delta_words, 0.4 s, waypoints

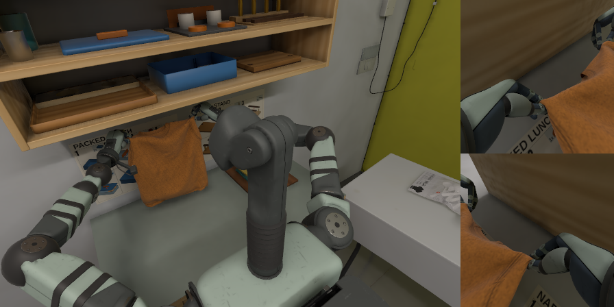R -174 421 914, -82 45 35, -41 -90 18, 0, tips 13 32 106, 17 44 106, 3 41 106, -11 39 102. L -395 433 782, 3 45 89, -2 89 -45, 0, tips 13 -33 106, 18 -46 106, 5 -44 108, -11 -38 102. Base. Camera 800, -3 55 83, 100 6 0

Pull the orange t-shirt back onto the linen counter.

R right 71 down 89 near 113 tipnear 6 ccw 8 tipright 18t503531485i499481491m501491495r500500500 L right 68 down 86 near 110 tipnear 19 cw 8 tipleft 2t503467485i498519492m499513493r500500500 B500500500
